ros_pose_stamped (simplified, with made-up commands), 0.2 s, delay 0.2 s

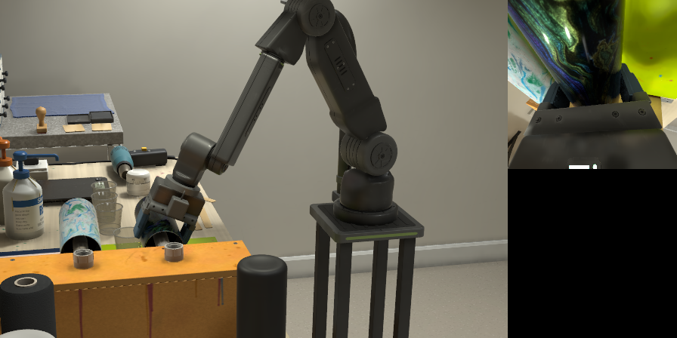R 439 61 918, 41 -1 -91, -91 2 -41, 74. Camera 620 1566 1502, -23 -93 -28, -97 23 1
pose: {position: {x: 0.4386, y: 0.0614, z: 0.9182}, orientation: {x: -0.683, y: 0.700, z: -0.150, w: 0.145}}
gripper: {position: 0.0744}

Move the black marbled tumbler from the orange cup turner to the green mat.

pose: {position: {x: 0.4375, y: 0.0360, z: 0.9184}, orientation: {x: -0.682, y: 0.701, z: -0.150, w: 0.145}}
gripper: {position: 0.0644}
